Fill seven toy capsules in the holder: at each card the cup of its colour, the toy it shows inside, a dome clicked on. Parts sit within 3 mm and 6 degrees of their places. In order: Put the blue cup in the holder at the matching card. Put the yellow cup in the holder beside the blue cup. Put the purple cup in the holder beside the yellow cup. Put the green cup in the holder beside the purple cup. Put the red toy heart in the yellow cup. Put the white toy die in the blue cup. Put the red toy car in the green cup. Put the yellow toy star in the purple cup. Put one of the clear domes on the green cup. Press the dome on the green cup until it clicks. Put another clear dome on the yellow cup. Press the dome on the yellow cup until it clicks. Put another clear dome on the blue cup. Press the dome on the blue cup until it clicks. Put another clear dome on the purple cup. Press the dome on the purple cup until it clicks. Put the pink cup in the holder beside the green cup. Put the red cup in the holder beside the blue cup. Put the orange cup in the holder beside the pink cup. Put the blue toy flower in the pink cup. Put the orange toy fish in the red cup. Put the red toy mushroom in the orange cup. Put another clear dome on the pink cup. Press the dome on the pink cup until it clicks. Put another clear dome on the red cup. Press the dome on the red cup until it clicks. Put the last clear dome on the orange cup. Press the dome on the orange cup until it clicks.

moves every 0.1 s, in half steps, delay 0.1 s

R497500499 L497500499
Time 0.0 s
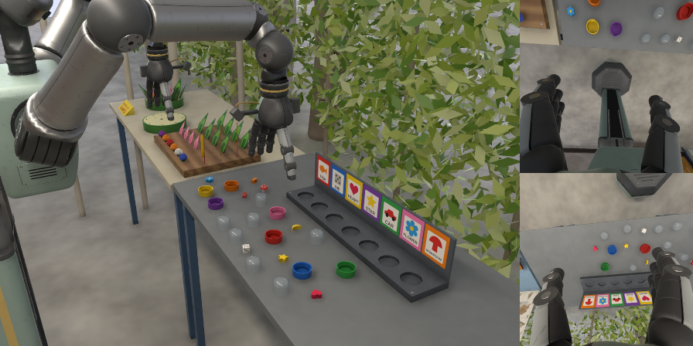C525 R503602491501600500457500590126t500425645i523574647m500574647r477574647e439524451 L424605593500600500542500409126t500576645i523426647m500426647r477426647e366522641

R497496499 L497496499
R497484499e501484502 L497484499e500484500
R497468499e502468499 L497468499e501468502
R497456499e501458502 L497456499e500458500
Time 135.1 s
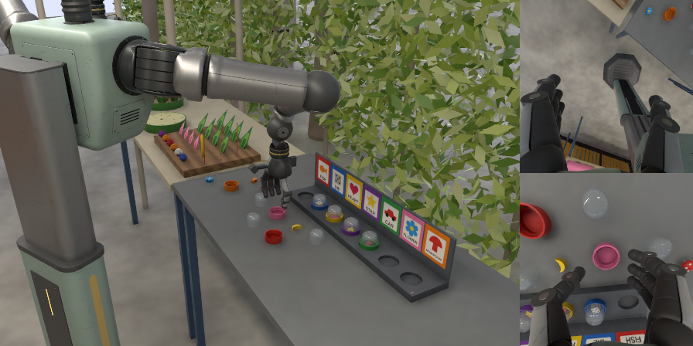C525 R508675583498600504457496590064t500458645i523540647m500540646r477540646e528574516 L374578627500600499582499443126t500576645i523426647m500426647r477426647e299509631

hold
hold
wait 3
R497510499
R496522498e499504506
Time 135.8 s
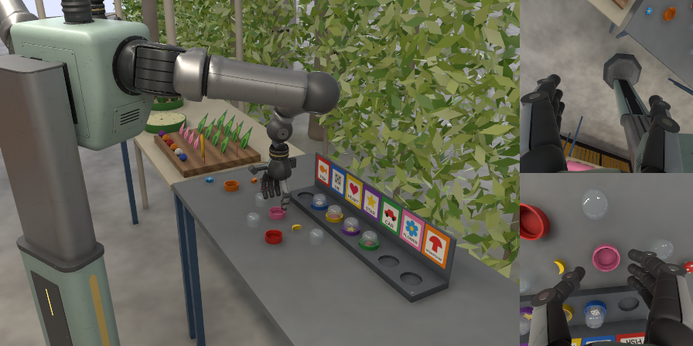C525 R508675583498600504457495590064t500458645i523540647m500540646r477540646e528574516 L374578627500600499582499443126t500576645i523426647m500426647r477426647e299509631

R496534498e497512507
R497538499t500502500i500498500m500498500r500498500e496516508
R498532497t500505500i500495500m500495500r500495500e496514505
R499520498t500509500i500491500m500491500r500491500e498508504
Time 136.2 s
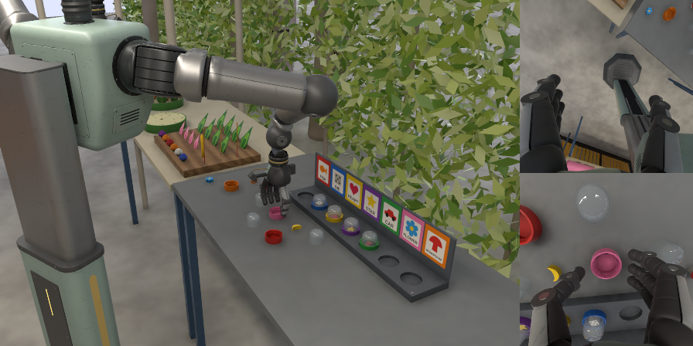C525 R508682583498600504457496590064t500458645i523540647m500540646r477540646e528577517 L374578627500600499582499443126t500576645i523426647m500426647r477426647e299509631

R499510498t500511500i500489500m500489500r500489500
R499502498t500512500i500488500m500488500r500488500
R499500498t500503499i500499500m500499500r500499500
Rt500504499i500501500m500498500r500501500
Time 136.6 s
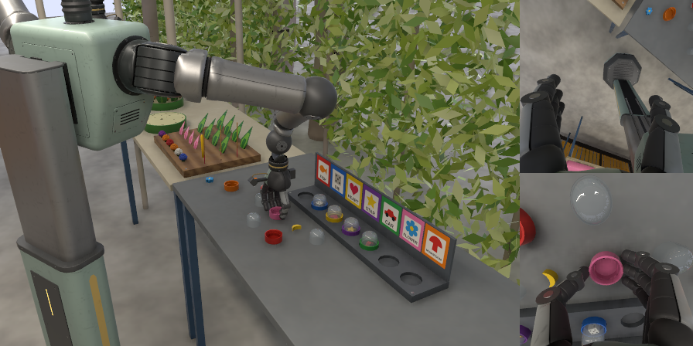C525 R508685583498600504457495590047t500467645i523529647m500531647r477529647e527578518 L374578627500600499582499443126t500576645i523426647m500426647r477426647e299509631

Rt500507498i500501499m500496499r500501499
hold
R499498498t500509498i500496499m500492498r500496499
R499484498t500507499
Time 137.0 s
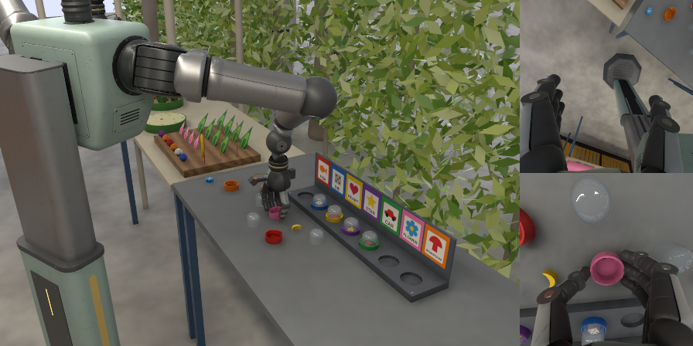C525 R508685583498600504457495590047t500469645i523529646m500533647r477529646e527578518 L374578627500600499582499443126t500576645i523426647m500426647r477426647e299509631

R502466499m500490498
R509442492t500507499i500498500r500498500
R521426478
R538432460m500489498r500498500
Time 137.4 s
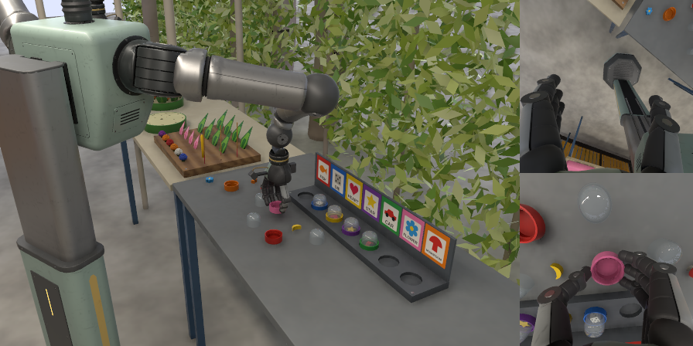C525 R509677582498600504457495590046t500470645i523526646m500533647r477526646e528574515 L374578627500600499582499443126t500576645i523426647m500426647r477426647e299509631

R556446443
R567464435
R571478430
R571490427500500500500e492476428
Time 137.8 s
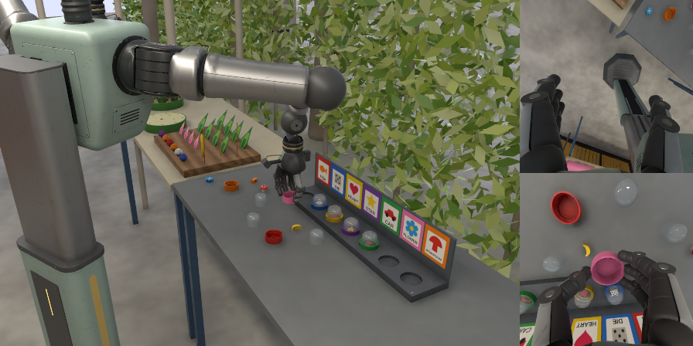C525 R520665571498600504457495590046t500470645i523525646m500533647r477525646e529567500 L374578627500600499582499443126t500576645i523426647m500426647r477426647e299509631

R573496426
R571500427
R572500424
R573500426
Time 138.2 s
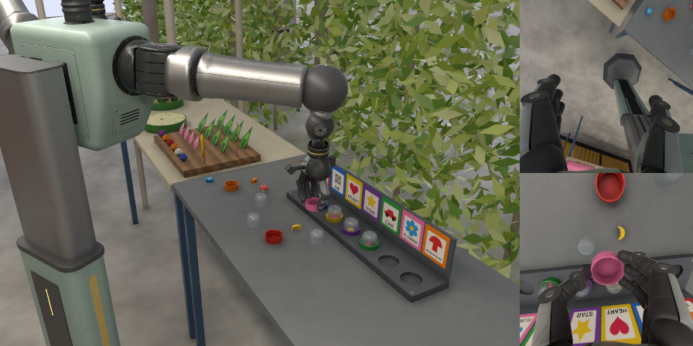C525 R536664555498600505457495590046t500470645i523525646m500533647r477525646e527564486 L374578627500600499582499443126t500576645i523426647m500426647r477426647e299509631

R571500427
R571500427
R571500427
R573500426
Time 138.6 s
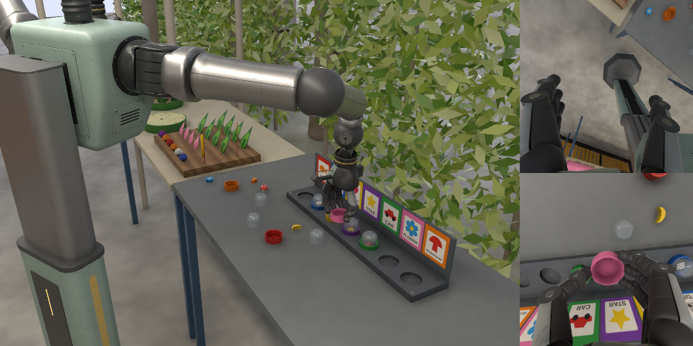C525 R552664539498600505457495590046t500470645i523525646m500533647r477525646e524562476 L374578627500600499582499443126t500576645i523426647m500426647r477426647e299509631

R570502428
R570508428
R568514430
R559524438
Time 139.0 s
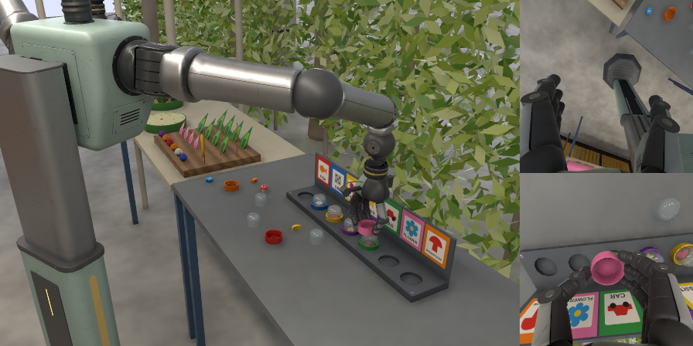C525 R568665524498600505457494590046t500470645i523525646m500533647r477525646e522562473 L374578627500600499582499443126t500576645i523426647m500426647r477426647e299509631

R548532450
R529530471499500498500
R511524488
R499514496
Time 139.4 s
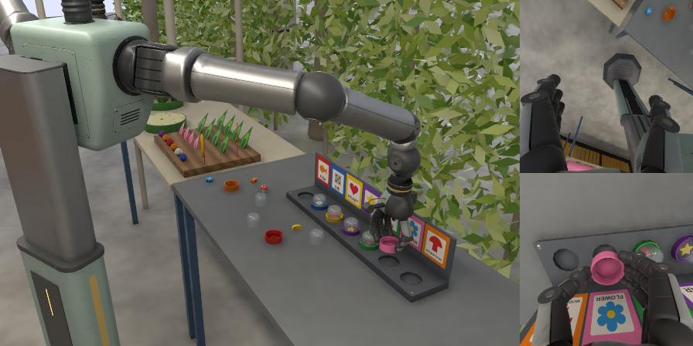C525 R579671513498600505457495590046t500470645i523525646m500533647r477525646e524565477 L374578627500600499582499443126t500576645i523426647m500426647r477426647e299509631

R499504498
R499498498
hold
hold
hold
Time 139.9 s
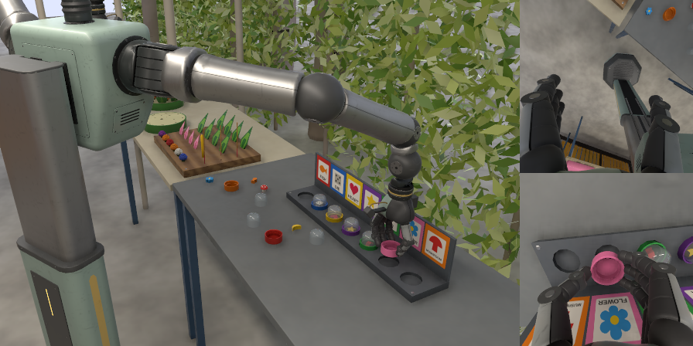C525 R579673513498600504457495590046t500470645i523525646m500533647r477525646e524565477 L374578627500600499582499443126t500576645i523426647m500426647r477426647e299509631

hold
R497498502
hold
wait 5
R497512499
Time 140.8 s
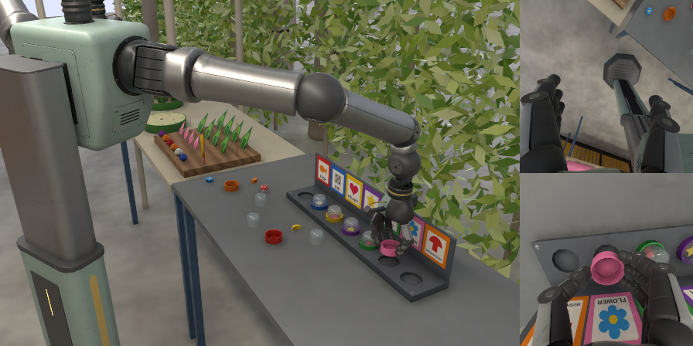C525 R579673513498600504457495590046t500470645i523525646m500533647r477525646e524565477 L374578627500600499582499443126t500576645i523426647m500426647r477426647e299509631

R497524499
R496532498e507508514
R497536499t500506499i500499500m500492499e504506517
R498530501t500502500m500497500r500499500
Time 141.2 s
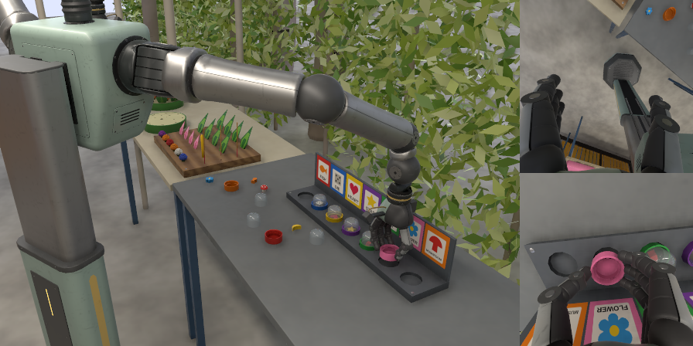C525 R579677513498600504457495590046t500470645i523525646m500533647r477525646e525567479 L374578627500600499582499443126t500576645i523426647m500426647r477426647e299509631

R499520498t500499500i500501500m500501500r500501500
R497510499
Rt500499500i500502500m500501500r500502500
R496500501t500499500i500502500m500501500
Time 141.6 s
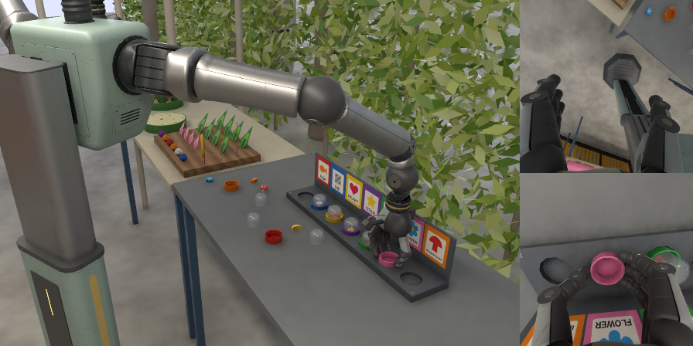C525 R579682513498600504457495590049t500468645i523526646m500534647r477526646e525568482 L374578627500600499582499443126t500576645i523426647m500426647r477426647e299508631

Rt500497500i500504500m500503500r500503500
Rt500493499i500509500m500506499r500509500
Rt500491500i500509501m500506500r500509501
Rt500492500i500507501m500503500
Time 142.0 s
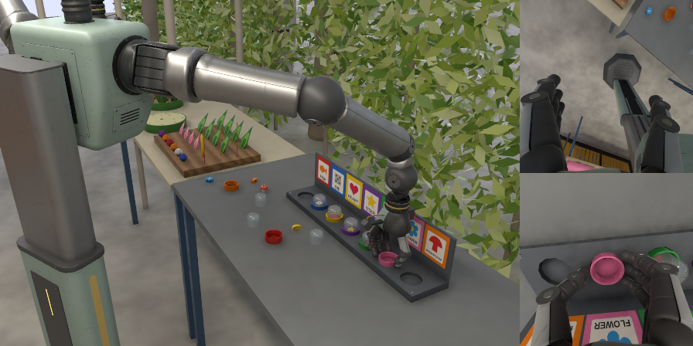C525 R579682514498600504457495590054t500466645i523530646m500537647r477530646e525568482 L374578627500600499582499443126t500576645i523426647m500426647r477426647e299508631

Rt500497500m500499500r500504500
R498496501i500502500r500502500
R498482501m500498500
R494466502t500499500i500503500m500501500r500503500
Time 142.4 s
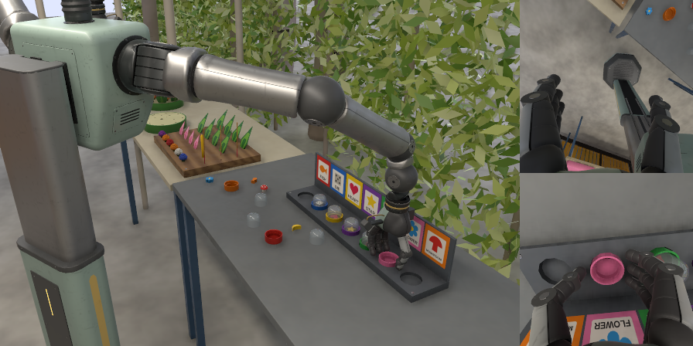C525 R579682514498600504457495590062t500460645i523536647m500539647r477537646e525568482 L374578627500600499582499443126t500576645i523426647m500426647r477426647e299508631

R477448509t500498500i500504500m500502500r500504500
R455436519i500503500r500503500
R434448531
R417466537
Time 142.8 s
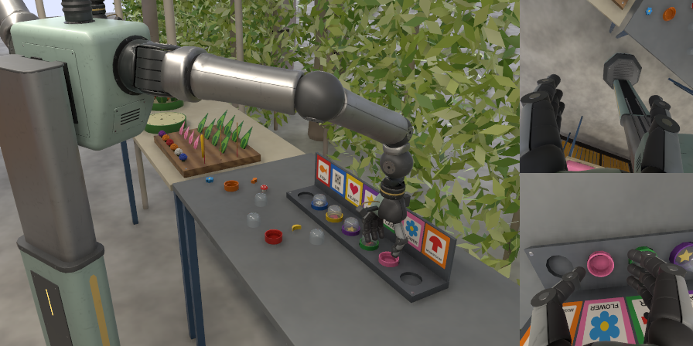C525 R574671516498600505457495590064t500459645i523540647m500540647r477540647e523563474 L374578627500600499582499443126t500576645i523426647m500426647r477426647e299508631

R407482544
R404492544
R404498544
R406500542
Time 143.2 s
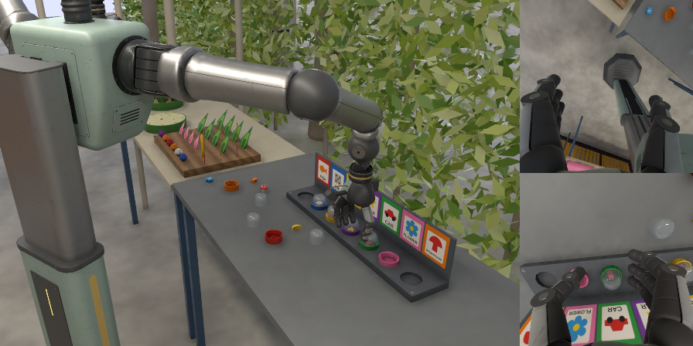C525 R554667525499600504457496590064t500458645i523540647m500540647r477540647e520561467 L374578627500600499582499443126t500576645i523426647m500426647r477426647e299508631

R404500544
R404500544
R404502544
R404506544
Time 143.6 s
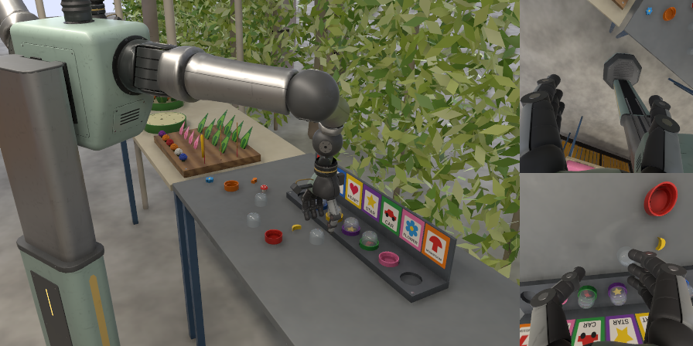C525 R534666535499600504457496590064t500458645i523540647m500540647r477540647e520562468 L374578627500600499582499443126t500576645i523426647m500426647r477426647e299508631

R406510542
R408514543e522510550
R419524538
R436532531
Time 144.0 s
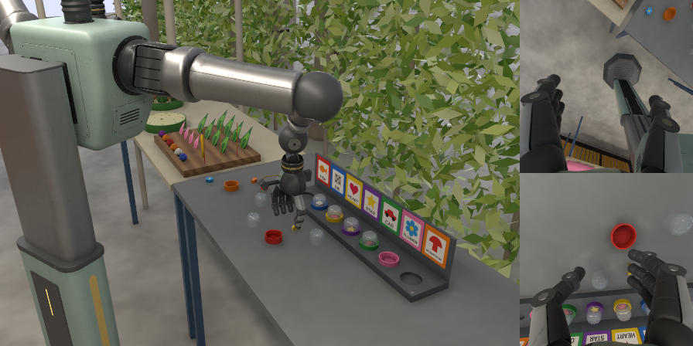C525 R513669544498600504457496590065t500458645i523540647m500540647r477540647e524564476 L374578627500600499582499443126t500576645i523426647m500426647r477426647e299508631

R457534515
R482526505
R494514499
hold
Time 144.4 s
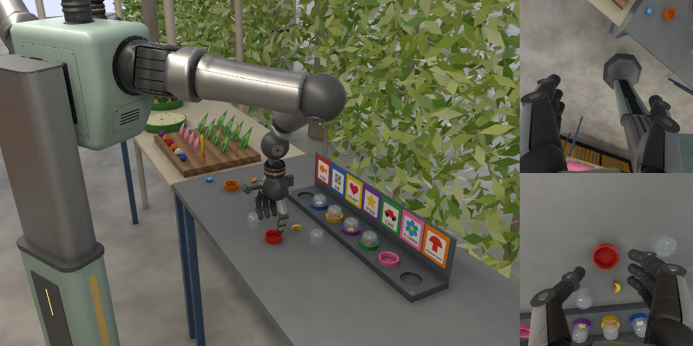C525 R504675549498600504457496590065t500458645i523540647m500540647r477540647e526568485 L374578627500600499582499443126t500576645i523426647m500426647r477426647e299508631

R499500498
hold
hold
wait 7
R499512498
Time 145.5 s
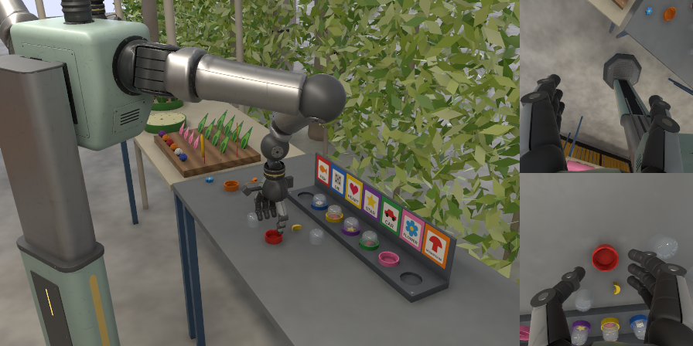C525 R504675549498600504457495590065t500458645i523540647m500540647r477540647e526568485 L374578627500600499582499443126t500576645i523426647m500426647r477426647e299509631

R499524498
R499534498
R499540498t500502500i500498500m500498500r500498500
R499534498t500505500i500495500m500495500r500495500
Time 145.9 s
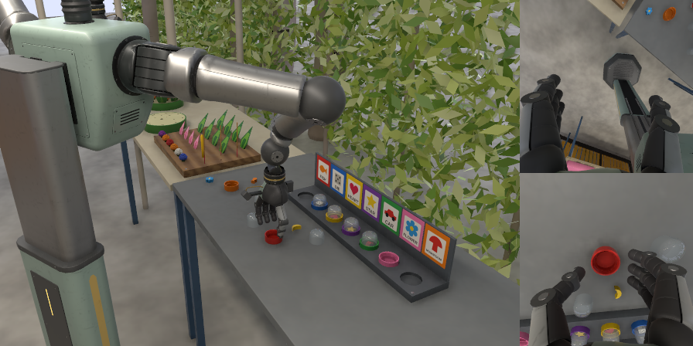C525 R504680549498600504457495590065t500458645i523540647m500540647r477540647e526570486 L374578627500600499582499443126t500576645i523426647m500426647r477426647e299509631

R499522498t500509500i500491500m500491500r500491500
Rt500511500i500489500m500489500r500489500
Rt500512500i500488500m500488500r500488500
R499500498t500502500i500499500m500499500r500499500
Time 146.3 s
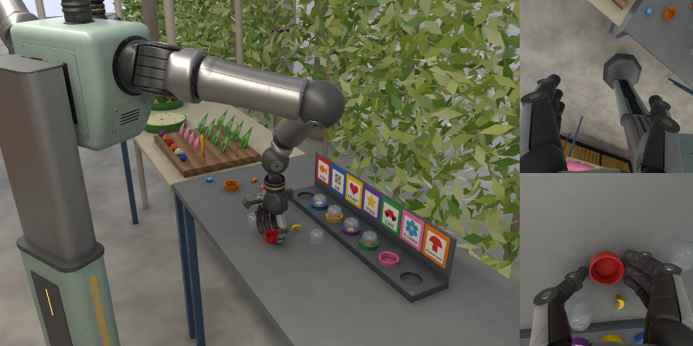C525 R504685549498600504457495590051t500465645i523533647m500533647r477533647e526572488 L374578627500600499582499443126t500576645i523426647m500426647r477426647e299509631

Rt500504499i500501499m500498499r500501499
Rt500506498i500501499m500495498r500501499
Rt500507498
Rt500508499i500496500m500492499r500496500
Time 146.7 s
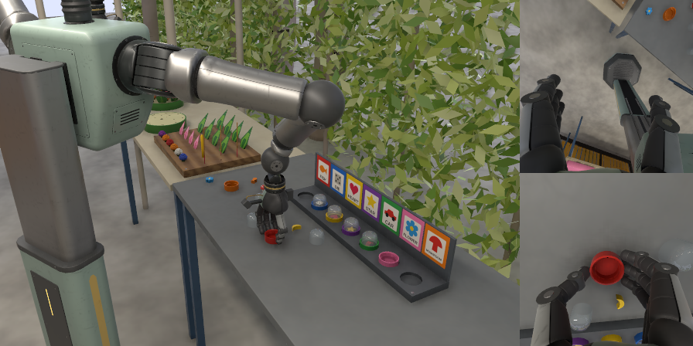C525 R504685549498600504457495590048t500468645i523529646m500533647r477529646e526572488 L374578627500600499582499443126t500576645i523426647m500426647r477426647e299509631

Rt500507499m500491499r500497500
R499492498
R498476501t500507499i500498500m500489499r500498500
R503454508500496500500
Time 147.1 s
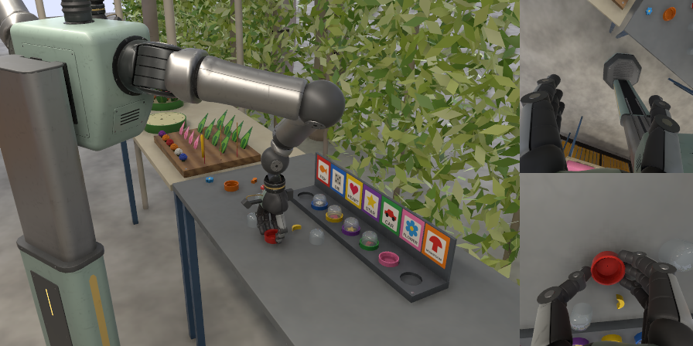C525 R504685549498600504457495590047t500469645i523526646m500534647r477526646e526572487 L374578627500600499582499443126t500576645i523426647m500426647r477426647e299509631

R507432517500492500500r500498500
R516426535500488500500
R528434559500484500500
R536454575500484500500t500508498i500498500m500489498e514482560
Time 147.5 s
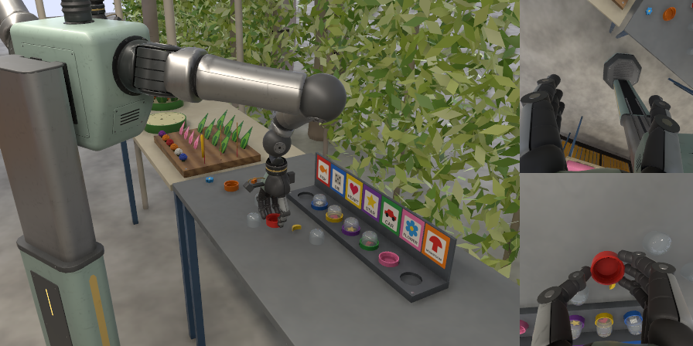C525 R506671553498600505452495588047t500469645i523525646m500533647r477525646e527568487 L374578627500600499582499443126t500576645i523426647m500426647r477426647e299509631

R540472584500484500500e513488573
R545484591500482500500
R543496589500482500500
R545500591500482500500
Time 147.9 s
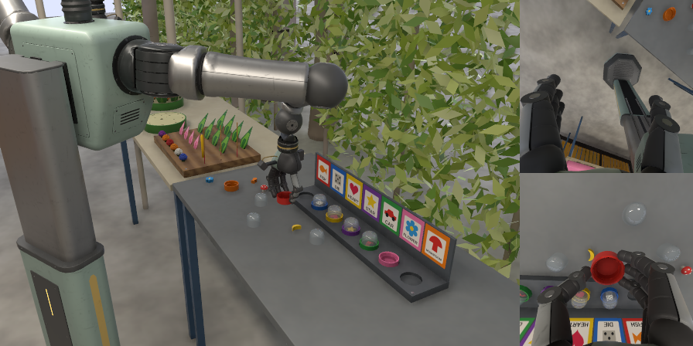C525 R515664571497600504441495580047t500469645i523525646m500533647r477525646e530565501 L374578627500600499582499443126t500576645i523426647m500426647r477426647e299508631

R545502591500482500500
R543506589502484499500
R543512589502484499500e486502594
R540522580500484500500
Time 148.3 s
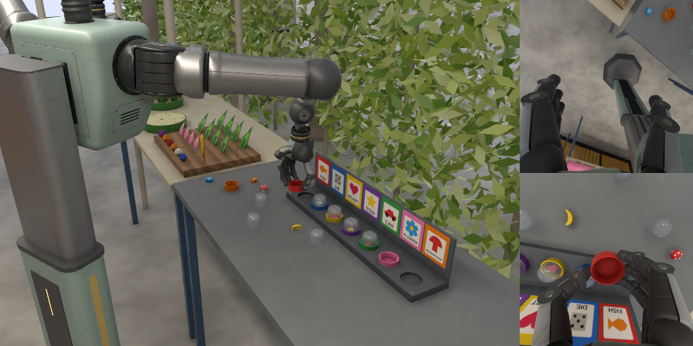C525 R525664591496600503431495572047t500469645i523525646m500533647r477525646e529567520 L374578627500600499582499443126t500576645i523426647m500426647r477426647e299508631

R534530568502484499500
R524534546502488499500
R513528523502494499500
R505518504501496497500
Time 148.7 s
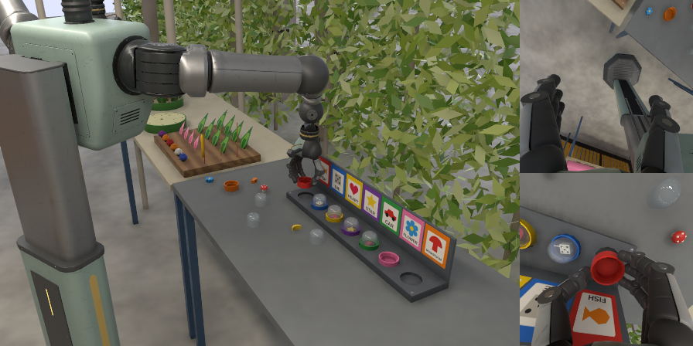C525 R533670606495600503423495564047t500469645i523525646m500533647r477525646e524569538 L374578628500600499582499443126t500576645i523426647m500426647r477426647e299509631

R501508497
hold
hold
R499500498
hold
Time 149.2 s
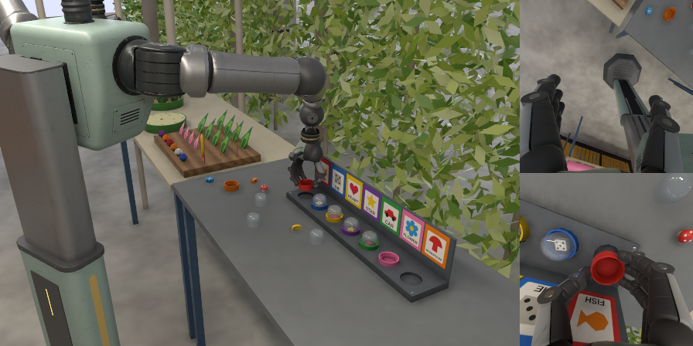C525 R533672607496600503422495562047t500469645i523525646m500533647r477525646e524571539 L374578627500600499582499443126t500576645i523426647m500426647r477426647e299509631

hold
R501500497
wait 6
R496512498
R496524498
R496532498
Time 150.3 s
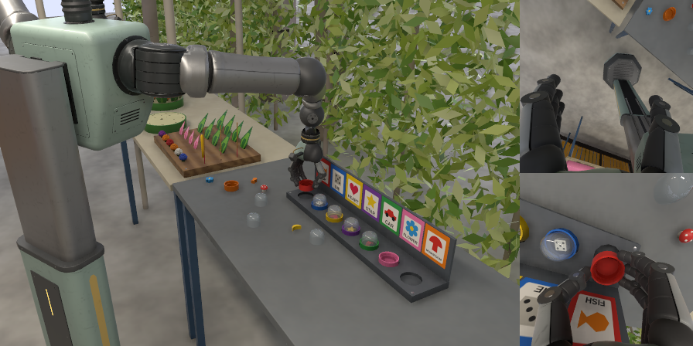C525 R533673607496600503422495562047t500469645i523525646m500533647r477525646e524571539 L374578627500600499582499443126t500576645i523426647m500426647r477426647e299509631

R497534499t500506499m500491499
R496530498t500502500i500499500m500497500
R499520498t500499500i500501500m500501500r500501500
R499510498
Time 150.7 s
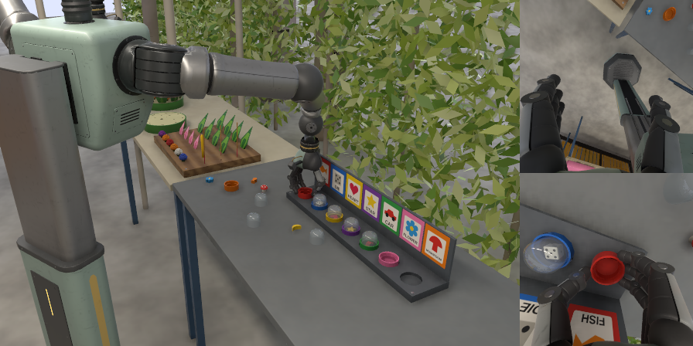C525 R533680607496600503422495562047t500469645i523525646m500534647r477525646e522575541 L374578627500600499582499443126t500576645i523426647m500426647r477426647e299509631

R497504499t500499500i500502500m500501500r500501500
Rt500499500i500502500m500501500r500501500
R497502499t500497500i500504500m500503500r500503500
Rt500492500i500509500m500506499r500509500
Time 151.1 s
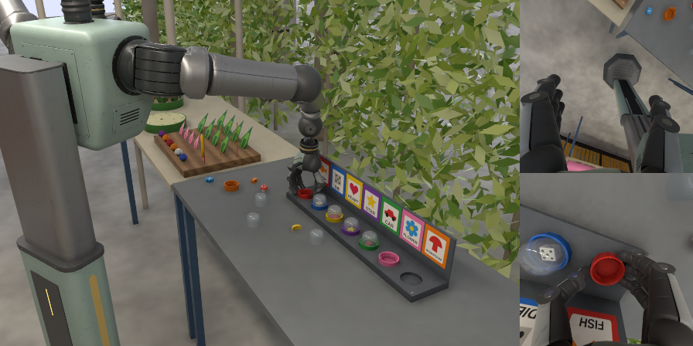C525 R533681607497600503422496562050t500468645i523526646m500535647r477526646e522576542 L374578627500600499582499443126t500576645i523426647m500426647r477426647e299509631

Rt500490500i500510500r500510500
Rt500490500m500502499
Rt500492500m500499500
R501500497t500494500m500498500
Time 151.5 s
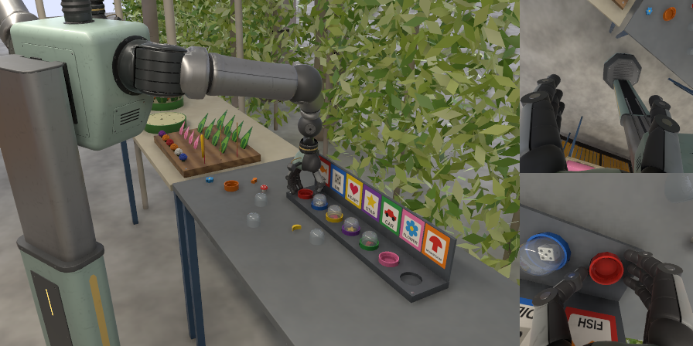C525 R533681608497600503422496562062t500461645i523535646m500540647r477535646e522576542 L374578627500600499582499443126t500576645i523426647m500426647r477426647e299509631

R501486497m500498500
R496468501501502502500t500494500i500504500m500501500r500504500
R478450507501506502500t500500501
R457440515500510500500t500502500m500502500
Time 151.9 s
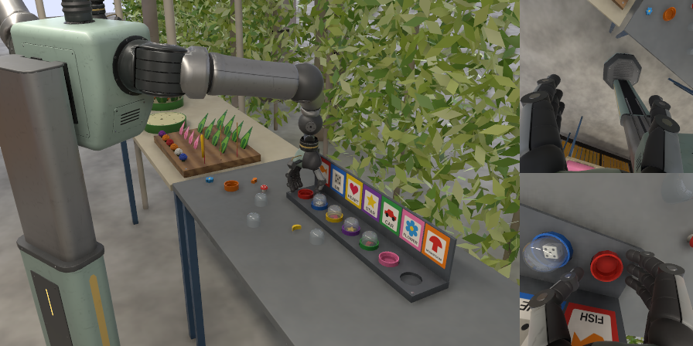C525 R532678607496600503422495563066t500456645i523537646m500539647r477537646e523574540 L374578627500600499582499443126t500576645i523426647m500426647r477426647e299509631

R433448526500514500500e500476510
R418466532500516500500e492486524
R407482534500518500500
R405492535500518500500
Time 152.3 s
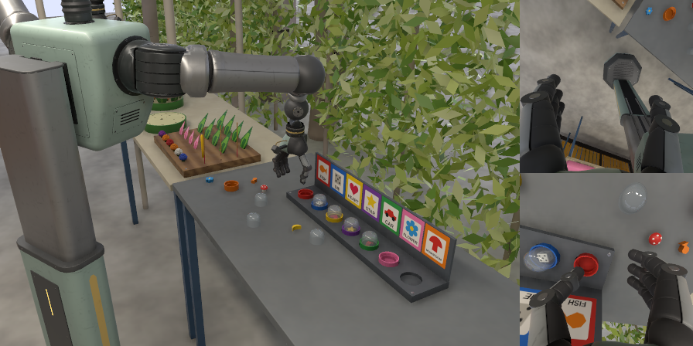C525 R519668612497600504429495570066t500457645i523540646m500540646r477540646e523570542 L374578627500600499582499443126t500576645i523426647m500426647r477426647e299509631

R404498534500518500500
R403500535500518500500
R404502534500518500500
R405504535500516500500e466500552
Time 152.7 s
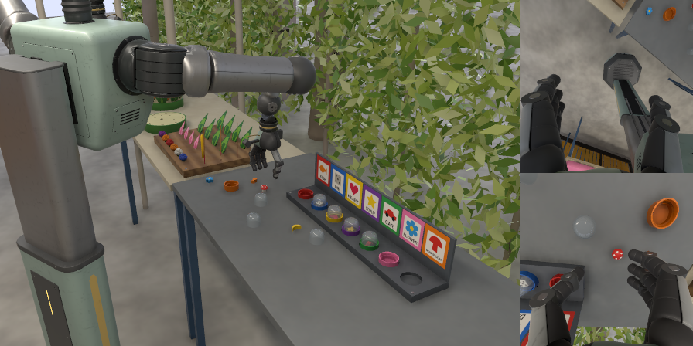C525 R499667621497600504439495579066t500457645i523540646m500540646r477540646e518572551 L374578627500600499582499443126t500576645i523426647m500426647r477426647e299508631

R407510534500516500500e460492559
R409514533500518500500e454504558
R424524527500516500500e457522544
R439532520501514502500e461526536
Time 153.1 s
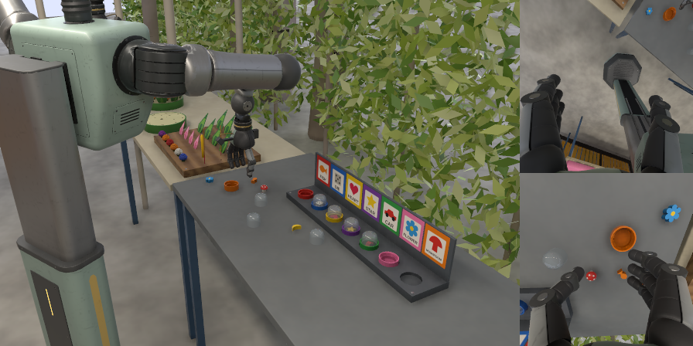C525 R478669628498600504450496587066t500457645i523540646m500540646r477540646e509573564 L374578627500600499582499443126t500576645i523426647m500426647r477426647e299508631

R463532510501510502500
R485524503
R497514499500502500500
hold
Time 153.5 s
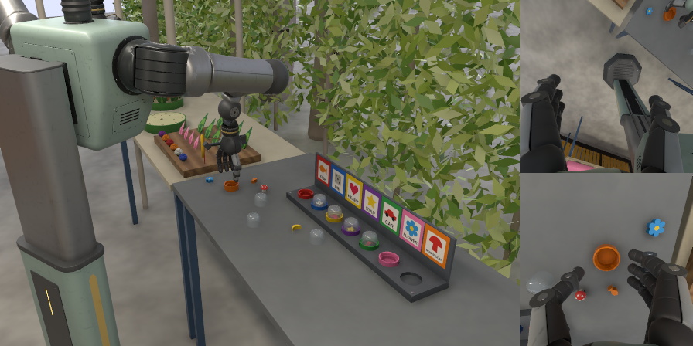C525 R469675632498600504457495590066t500457645i523540646m500540646r477540646e503578569 L374578628500600499582499443126t500576645i523426647m500426647r477426647e299509631

hold
hold
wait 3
R499510498
R497520499
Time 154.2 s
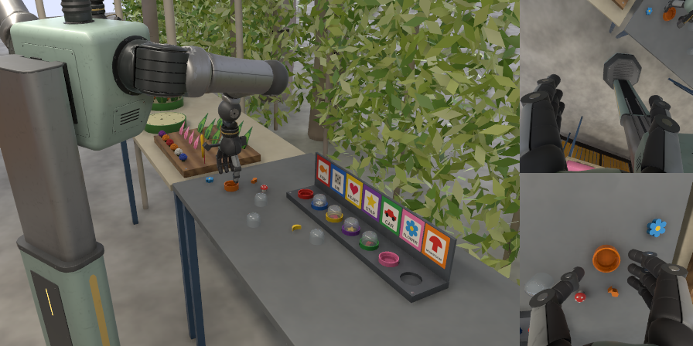C525 R469676632498600504457495590066t500457645i523540646m500540646r477540646e503578569 L374578627500600499582499443126t500576645i523426647m500426647r477426647e299509631

R497532499
R500536500t500502500i500498500m500498500r500498500
R501530497t500506500i500495500m500495500r500495500
R501518497t500509500i500491500m500491500r500491500
